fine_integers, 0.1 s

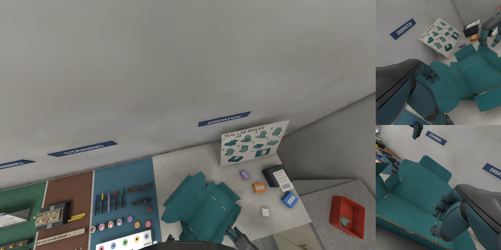R -21 -222 107, 31 30 -90, 68 60 43, 16, tips 16 32 123, 23 64 125, 6 63 124, -10 40 65. L -47 101 229, 14 -10 -99, -81 56 -17, 88, tips 15 5 125, 23 -98 125, 6 -99 126, -10 -40 67. Base. Head 0 66. Camera 219 0 946, 41 0 -91, 0 -100 0
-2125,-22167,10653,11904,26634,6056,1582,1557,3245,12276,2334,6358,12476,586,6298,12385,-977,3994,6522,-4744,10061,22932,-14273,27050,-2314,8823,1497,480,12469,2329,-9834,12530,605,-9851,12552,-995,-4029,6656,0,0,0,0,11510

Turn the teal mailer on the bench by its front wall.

-3112,-23267,10693,10502,26963,6876,2358,1461,2733,12482,2325,6593,12565,585,6684,12598,-978,4029,6599,-4736,10074,22935,-14274,27046,-2309,8846,1530,524,12451,2342,-9917,12514,685,-9823,12552,-995,-4031,6683,-6,20,-3,2,11510
